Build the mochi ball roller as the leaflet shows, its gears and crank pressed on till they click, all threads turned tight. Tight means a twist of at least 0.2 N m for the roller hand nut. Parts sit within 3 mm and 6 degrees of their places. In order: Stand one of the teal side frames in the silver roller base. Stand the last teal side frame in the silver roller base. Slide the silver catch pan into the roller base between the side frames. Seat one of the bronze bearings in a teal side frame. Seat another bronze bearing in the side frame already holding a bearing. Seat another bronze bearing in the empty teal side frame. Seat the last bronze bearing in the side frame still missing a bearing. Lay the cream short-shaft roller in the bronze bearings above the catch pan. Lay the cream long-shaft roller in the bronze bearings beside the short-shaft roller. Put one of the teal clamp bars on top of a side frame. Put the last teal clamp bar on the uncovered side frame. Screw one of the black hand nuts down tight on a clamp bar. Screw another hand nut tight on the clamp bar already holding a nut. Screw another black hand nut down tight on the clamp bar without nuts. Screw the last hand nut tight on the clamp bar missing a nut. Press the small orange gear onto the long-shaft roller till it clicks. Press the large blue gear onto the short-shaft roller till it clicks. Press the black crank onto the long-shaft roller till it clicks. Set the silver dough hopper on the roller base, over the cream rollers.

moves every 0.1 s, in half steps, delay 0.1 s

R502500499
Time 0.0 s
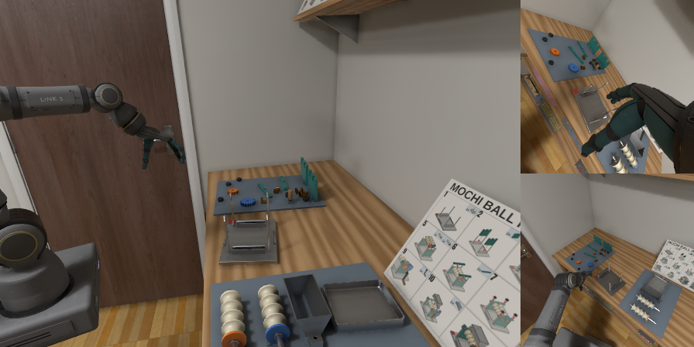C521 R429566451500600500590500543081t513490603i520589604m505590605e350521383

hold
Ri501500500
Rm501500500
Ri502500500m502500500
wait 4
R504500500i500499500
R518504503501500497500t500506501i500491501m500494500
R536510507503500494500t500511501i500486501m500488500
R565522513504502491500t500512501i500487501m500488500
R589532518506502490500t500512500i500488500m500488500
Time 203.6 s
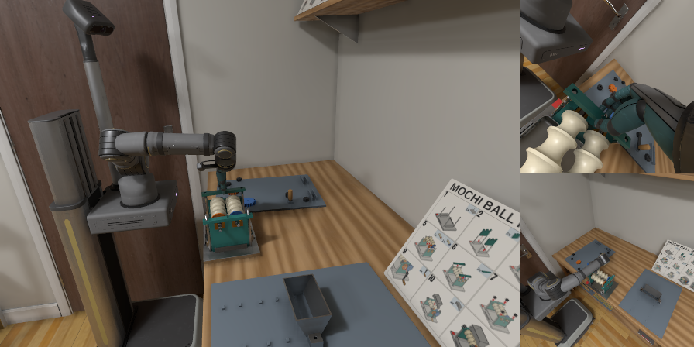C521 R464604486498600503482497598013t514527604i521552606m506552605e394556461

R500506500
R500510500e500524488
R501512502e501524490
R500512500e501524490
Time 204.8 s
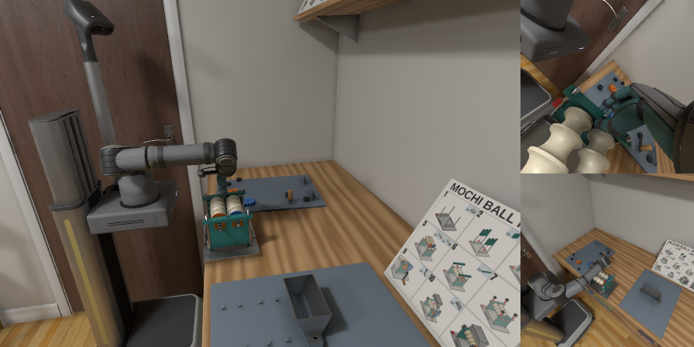C521 R464608486498600505482494598013t514527604i521552606m506552605e395565457

R499504503
R497504502
R498504501
R500506500
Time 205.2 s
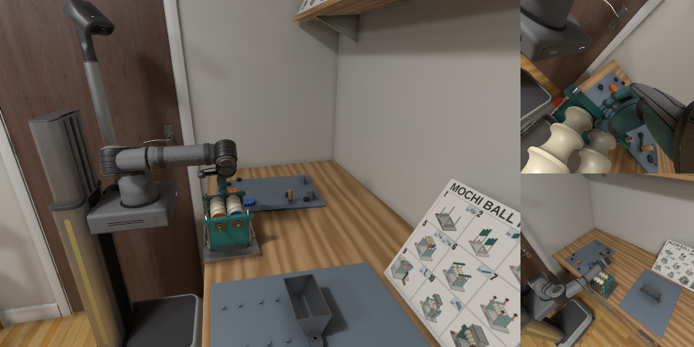C521 R464609486498600505482494598013t513527604i521552606m506552605e394565457

R502508499
R500508500
R500498500
hold
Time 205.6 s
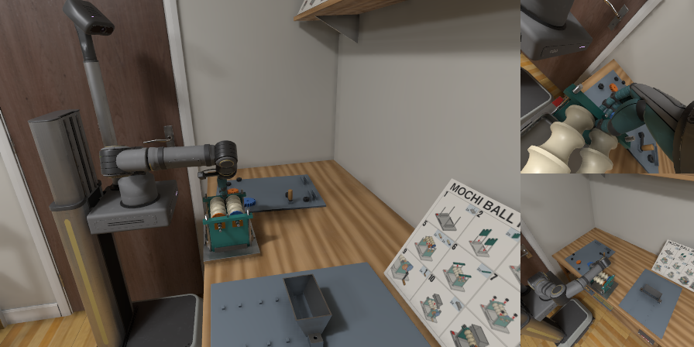C521 R464609486498600505482494598013t512527604i521552606m506552605e395565457

hold
hold
hold
hold
Rt502514495i499492497m499493497
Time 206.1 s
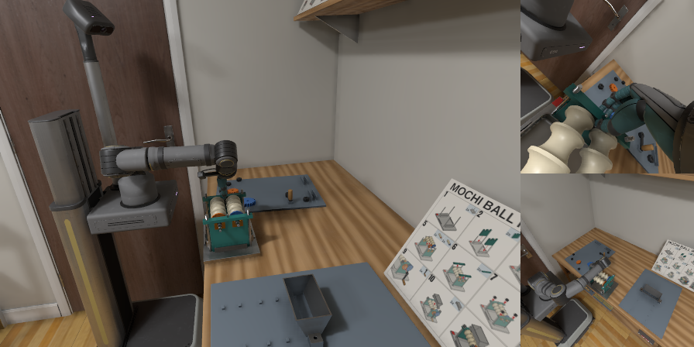C521 R464609486498600505482494598013t513527604i521552606m506552605e395565457

Rt501505499i500497499m500498499
Rt500499500i500501500m500501500
Rt500499500i500501500
Rt500498500i499502500m500502500
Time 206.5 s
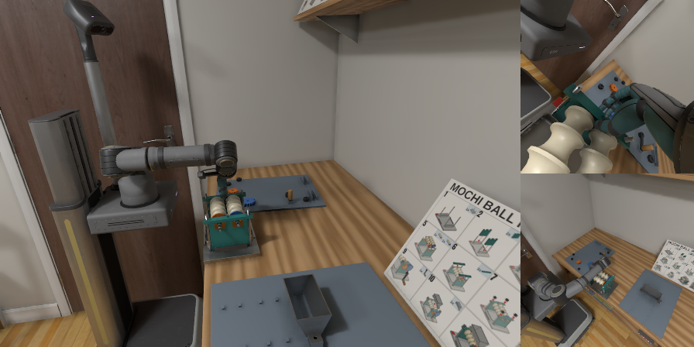C521 R464609486498600505482494598016t512525605i521553606m506554605e395565457

Rt500498500i500502500m500502500
Rt501497500i500503500m500503500
Rt501497500i500502500m500502500
Rt501497500m500500499
Rt501497500m500499500
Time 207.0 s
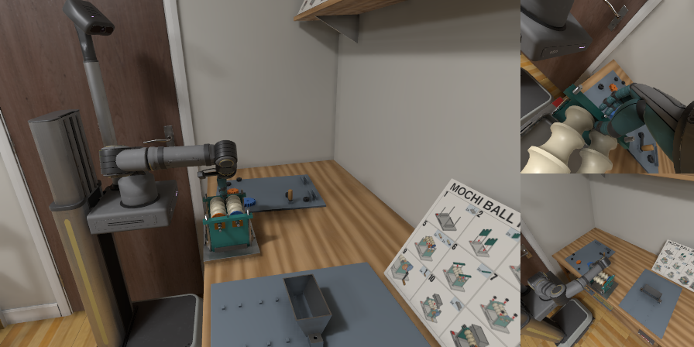C521 R464609486498600505482494598021t512523604i521557606m506556605e395565457

hold
hold
R500482500t501493500i500506500m500506500
R499462505500498500500t501490500i500507500m500507500
R494446526497484499500t500493500
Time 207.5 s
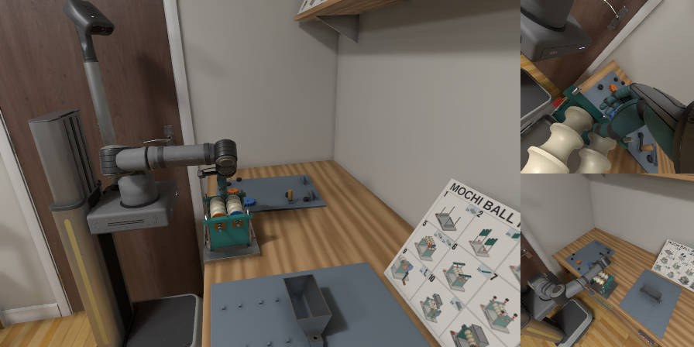C521 R464606486498600505482494598032t513516604i521561606m506560605e394564457

R489448553497466499500t500498500i499502499m500503500
R483472586495454499500t500502500
R477504608494448497500
R473536622495450496500e540506514
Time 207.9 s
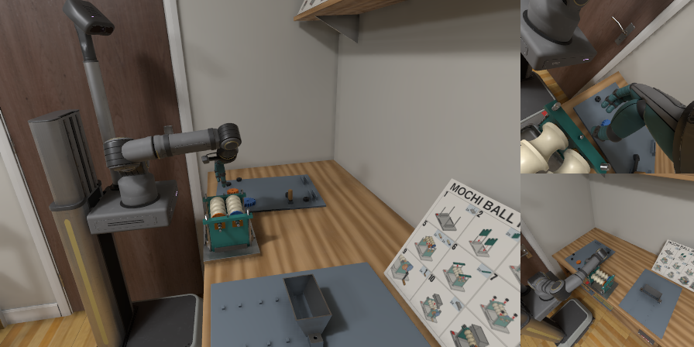C521 R461601499498600502458498591035t513515604i520563605m506563605e399560460

R472556624498454497500
R473574622499458498500
R471584614499460498500
R474590598502464499500
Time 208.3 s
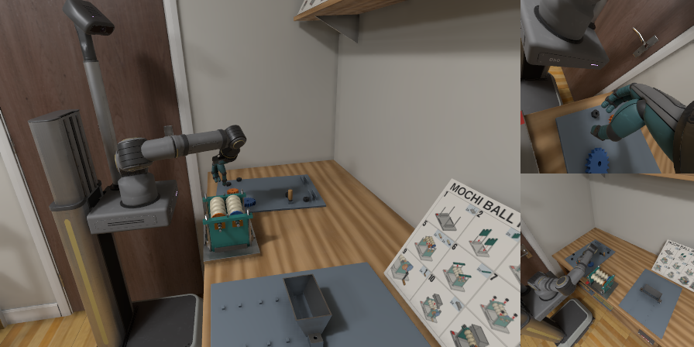C521 R456613521500600499435500576035t513516604i520563605m506563605e409563464

R475588581502470499500
R484572556502476499500
R489552534500482500500e529526514
R495528515500490500500
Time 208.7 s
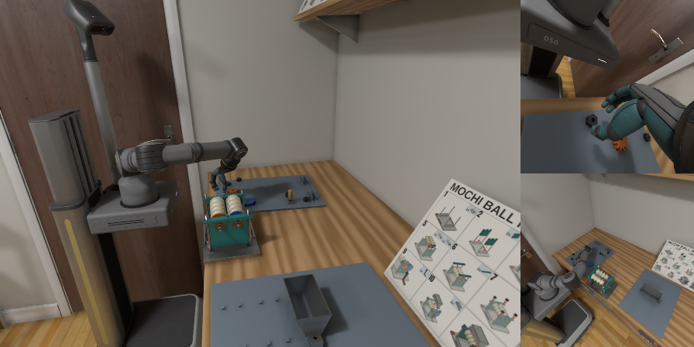C521 R453627533500600500423500564035t513516604i520563605m506563605e417568468

hold
hold
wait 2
Rt500497501i500504502m499497498
Rt500489501i498513502m499486490
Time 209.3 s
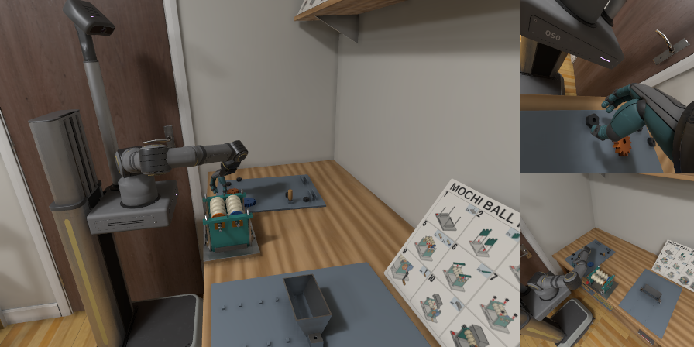C521 R452628534500600500422500562035t513516604i520563605m506563605e418569468

Rt500481500i496520500m499475473
Rt500478498i495520497m500479465
Ri495513497m501488472
Rt500491498m501497486
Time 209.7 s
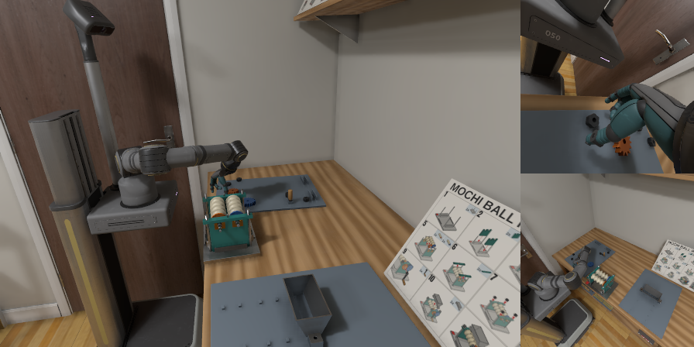C521 R452628533500600500422500562053t513495604i516585605m505538574e418569468

Rm500499494
Ri499501500m500500496
hold
hold
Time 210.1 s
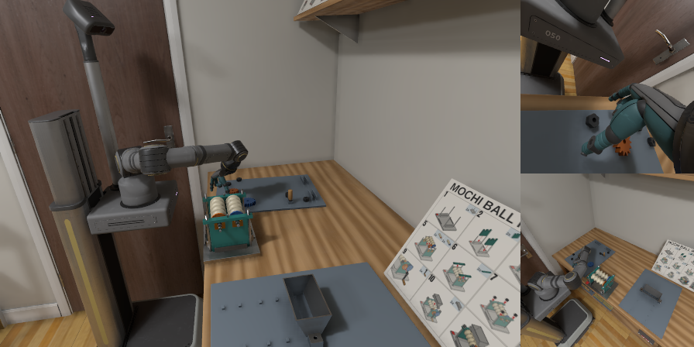C521 R452628533500600500422500562060t513490603i513589604m505536563e418569468

hold
R500504500t500511501i500495501
R500510500t500517501i500490501
R500516500t500516501i500488501
R500516500t500514500i500491499
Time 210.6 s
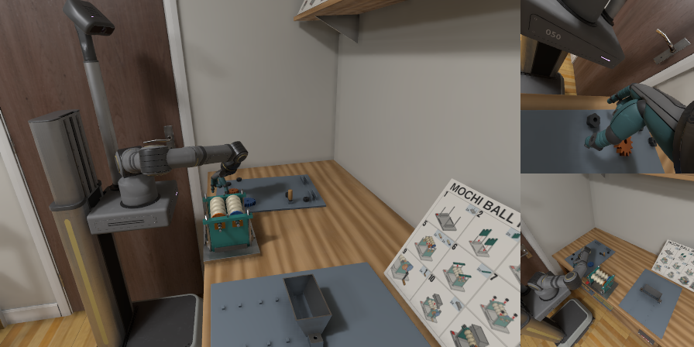C521 R452630533500600500422500562041t513504604i513578606m505536563e418570468

R500516500t500512500i500491499
R500516500t500505500i500489500
R500516500t500503500i500494500
R502514499t500502500i500495500
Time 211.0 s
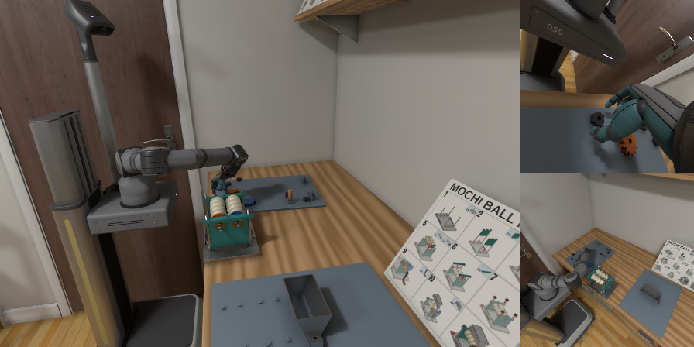C521 R452633534500600500422500562025t513513604i513566605m505536563e418571468

R502512499t500499500i500499500
R502510499t500504500i500493500m500500499
R500506500t500501500i500498500m500501500
R500504500t500505499i500495499
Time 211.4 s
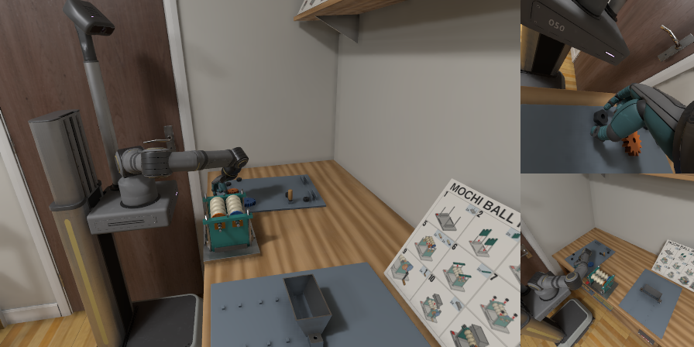C521 R452635533500600500422500562021t513516604i513562605m505536562e419571468

Rt499500500i500501500
Rt500499500
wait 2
Rt500504500i500495500
hold
Ri500495500
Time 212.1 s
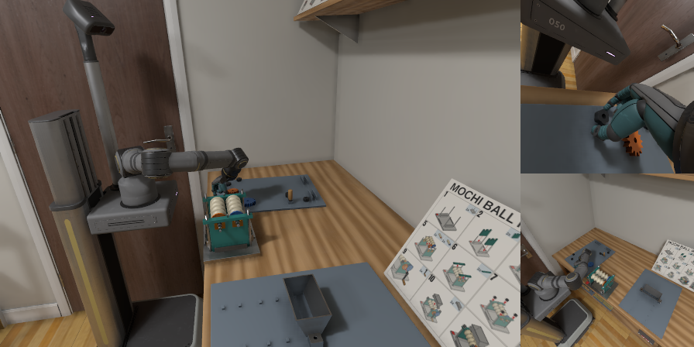C521 R452635533500600500422500562019t513517604i513561605m505537563e419572468

Rt500504500i500495500
Ri500495500
Rt500503500i500495500
Ri500496499
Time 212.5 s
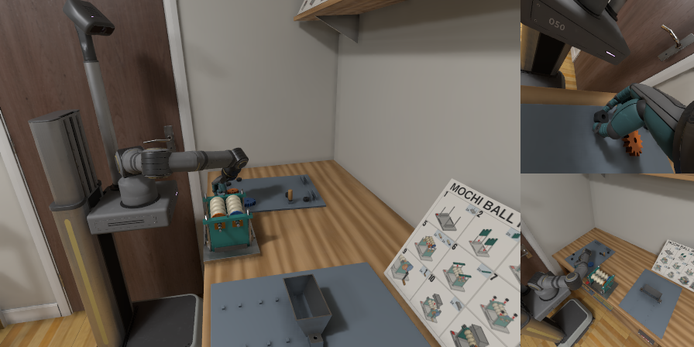C521 R452635533500600500422500562014t513520604i513556606m505537563e419572468

Rt500507498i501492497m500499498
Rt501513497i502487496m500500497
hold
Rt501514497m500500497
